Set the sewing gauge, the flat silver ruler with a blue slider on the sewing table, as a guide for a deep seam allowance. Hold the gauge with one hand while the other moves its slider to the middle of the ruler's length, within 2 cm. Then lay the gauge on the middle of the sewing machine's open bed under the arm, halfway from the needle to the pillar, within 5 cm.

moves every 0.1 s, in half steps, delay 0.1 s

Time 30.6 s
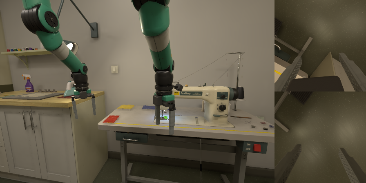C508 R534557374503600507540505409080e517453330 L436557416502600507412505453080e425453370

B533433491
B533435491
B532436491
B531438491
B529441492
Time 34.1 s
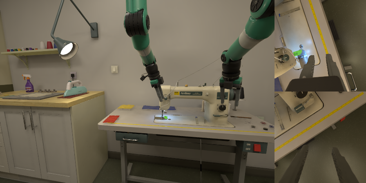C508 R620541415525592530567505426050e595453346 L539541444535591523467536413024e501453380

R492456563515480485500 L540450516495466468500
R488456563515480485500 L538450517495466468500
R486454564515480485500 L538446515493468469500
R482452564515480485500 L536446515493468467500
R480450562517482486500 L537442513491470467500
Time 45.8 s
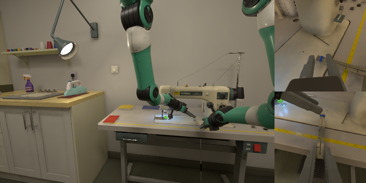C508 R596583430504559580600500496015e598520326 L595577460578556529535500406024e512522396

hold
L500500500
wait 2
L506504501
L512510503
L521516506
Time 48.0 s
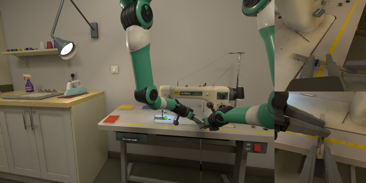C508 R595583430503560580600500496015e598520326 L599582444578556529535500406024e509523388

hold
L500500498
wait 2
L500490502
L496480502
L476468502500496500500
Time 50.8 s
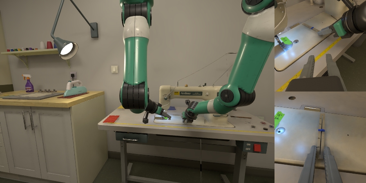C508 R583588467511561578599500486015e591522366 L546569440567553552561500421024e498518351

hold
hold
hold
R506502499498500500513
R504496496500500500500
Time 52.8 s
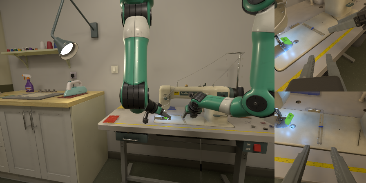C508 R581573450510562578599500486044e597524346 L546569440567553552561500421024e498518351

hold
hold
hold
hold
hold
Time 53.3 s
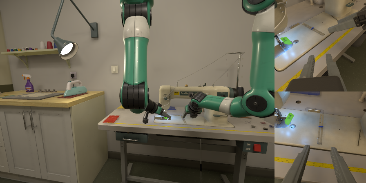C508 R581573450510562578599500486044e597524346 L546569440567553552561500421024e498518351

done
